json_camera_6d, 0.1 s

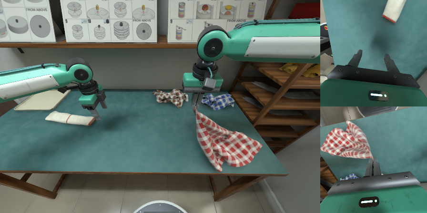R 130 -4 426, 0 74 67, -100 0 1, 2. L -280 25 540, 1 73 68, -1 -68 73, 69. Base. Head 0 42. Camera 1296, 0 -74 -67
{"right": {"position": [0.130, -0.004, 0.426], "rotation": [-0.006, 0.670, -0.742, -1.000, -0.003, 0.005], "gripper": 0.002}, "left": {"position": [-0.280, 0.025, 0.540], "rotation": [-1.000, 0.008, -0.001, -0.007, -0.679, 0.734], "gripper": 0.069}, "base": [0.000, 0.000, 0.000], "head": [0.000, 0.733]}

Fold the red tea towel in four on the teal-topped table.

{"right": {"position": [0.131, -0.006, 0.424], "rotation": [-0.007, 0.670, -0.742, -1.000, -0.004, 0.006], "gripper": 0.000}, "left": {"position": [-0.279, 0.025, 0.538], "rotation": [-1.000, 0.008, -0.001, -0.006, -0.679, 0.734], "gripper": 0.069}, "base": [0.000, 0.000, 0.000], "head": [0.000, 0.733]}
